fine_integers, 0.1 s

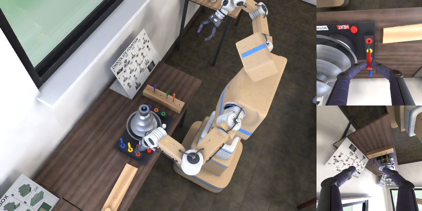R 400 -300 376, 32 55 -77, -86 50 0, 65, tips 0 -41 146, 0 40 147. L 409 516 195, 38 -2 -93, 1 100 -1, 7, tips 0 11 146, 0 -12 146. Base. Camera 104 993 1647, 20 -46 -87, -88 -48 5
39999,-30004,37595,-12484,21711,4551,6520,0,-4130,14603,0,4050,14651,40924,51611,19466,108,27567,-208,677,0,1093,14560,0,-1244,14643,0,0,0

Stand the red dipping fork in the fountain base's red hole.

40007,-30020,37591,-12475,21702,4564,6569,0,-4154,14605,0,4086,14653,40939,51645,19112,107,27564,-205,0,0,762,14474,0,-685,14453,-3,-10,0
